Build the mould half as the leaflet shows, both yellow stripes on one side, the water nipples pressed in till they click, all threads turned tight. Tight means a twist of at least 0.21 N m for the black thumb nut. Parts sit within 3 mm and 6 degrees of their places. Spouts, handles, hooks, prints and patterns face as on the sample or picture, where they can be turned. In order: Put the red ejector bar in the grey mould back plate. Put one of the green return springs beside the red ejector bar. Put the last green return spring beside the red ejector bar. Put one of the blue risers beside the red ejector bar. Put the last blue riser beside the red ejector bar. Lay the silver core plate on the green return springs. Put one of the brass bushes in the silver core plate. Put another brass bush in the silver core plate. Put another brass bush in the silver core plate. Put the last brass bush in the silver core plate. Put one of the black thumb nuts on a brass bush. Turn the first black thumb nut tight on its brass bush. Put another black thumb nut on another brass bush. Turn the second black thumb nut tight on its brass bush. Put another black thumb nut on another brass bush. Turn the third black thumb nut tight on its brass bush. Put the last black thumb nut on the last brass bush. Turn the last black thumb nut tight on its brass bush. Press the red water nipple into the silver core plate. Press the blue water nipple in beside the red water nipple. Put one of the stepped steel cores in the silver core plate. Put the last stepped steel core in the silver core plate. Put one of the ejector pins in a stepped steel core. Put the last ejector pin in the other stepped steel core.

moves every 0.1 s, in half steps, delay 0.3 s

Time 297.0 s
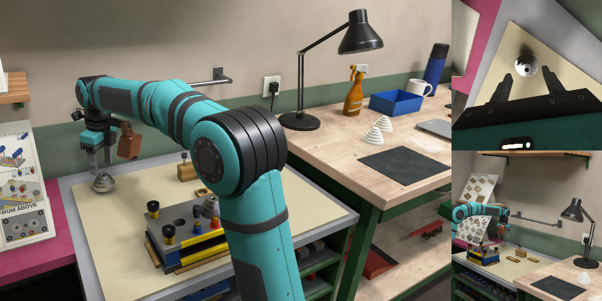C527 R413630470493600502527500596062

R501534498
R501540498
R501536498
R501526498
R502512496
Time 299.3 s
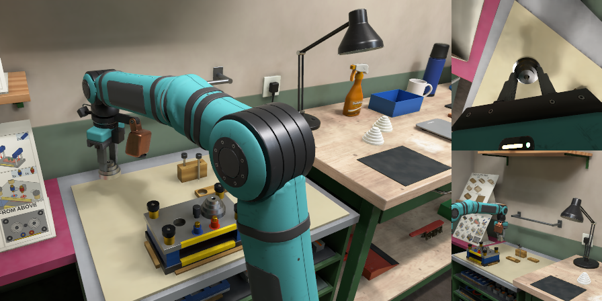C527 R425620459493600502527500596040

R594452411
R597462410
R598470409
R598476407
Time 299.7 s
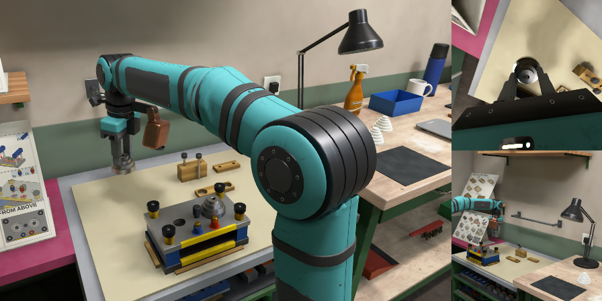C527 R440609444493600502527500596040

R598492407
R598512409
R590538416
R578554426
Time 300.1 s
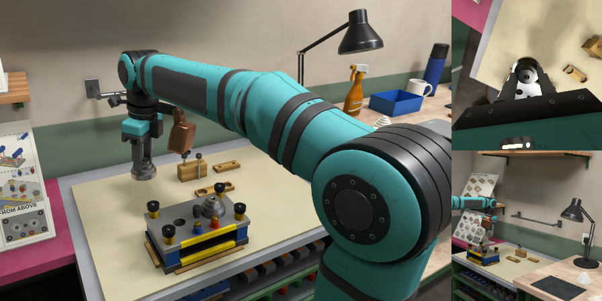C527 R458605428493600502527500596040

R558556446
R542546462
R525528479
R514512489
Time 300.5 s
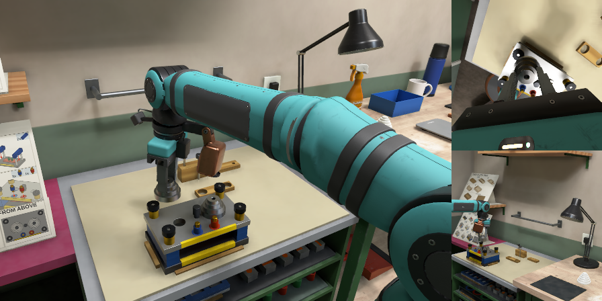C527 R473613414493600502527500596040

R505500494
hold
hold
hold
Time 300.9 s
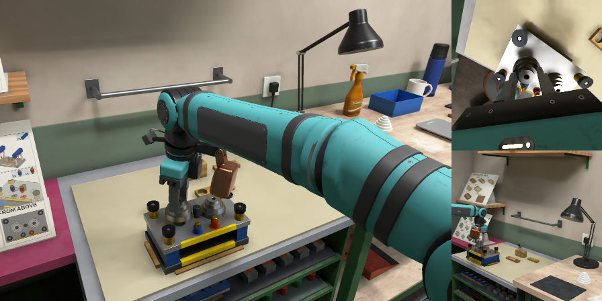C527 R477619410493600502527500596040

hold
R503498499
R503502499
R503506499
R501508498
R501508498
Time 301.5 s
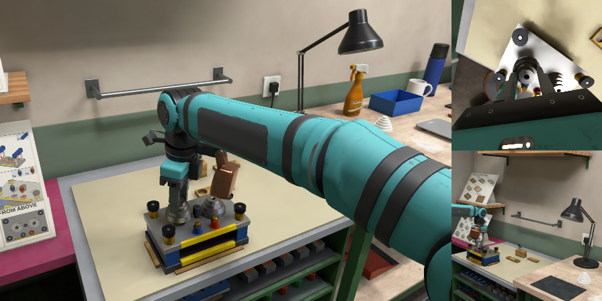C527 R477619410493600502527500596040

R501508498
R501506498
R501506498
R501506498
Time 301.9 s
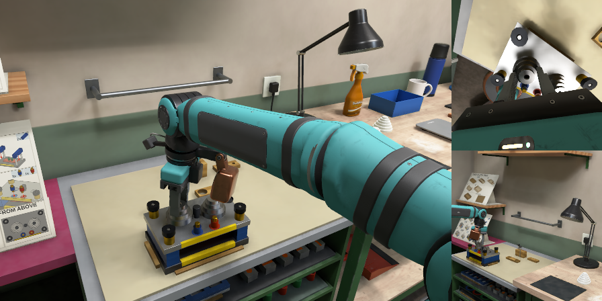C527 R477621410493600502527500596040

R503508499500500500511
R503504499
hold
R501500498
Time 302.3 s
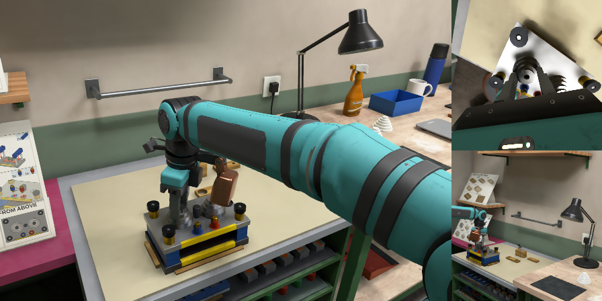C527 R477624410493600502527500596040

hold
hold
hold
R501484498
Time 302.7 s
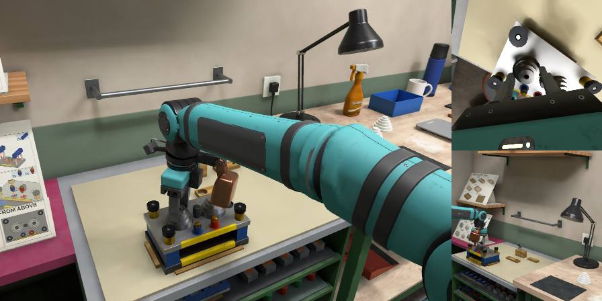C527 R477624410494600502527500596051

R501468503500500500488
R504452524501498498500
R507450552501494498500
R509464586501492498500
R509482608499490497500
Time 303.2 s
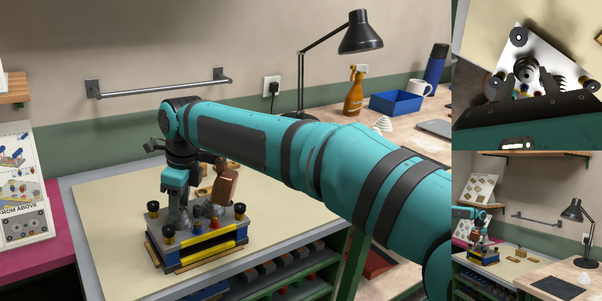C527 R477621411494600502527500596039

R511494620499488497500
R511500622499488497500
R513502623502488496500
R513502623502488496500
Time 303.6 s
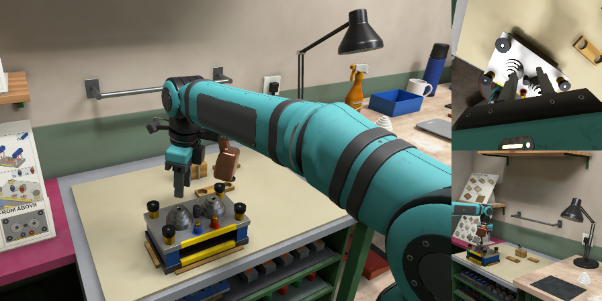C527 R479615426495600501522500598039

R511502622502488496500
R511502622501488498500
R511502622502488496500
R511502620502488496500
